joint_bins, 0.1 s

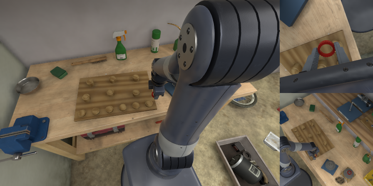R joints 13 13 119 -1 40 -88, 359 -70 98, 11 -4 -99, -96 24 -12, 40. Torso joints 534. Camera 9 132 668, 55 -17 -82, -30 -95 0

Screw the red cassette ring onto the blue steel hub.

135 130 122 130 133 106 69 128
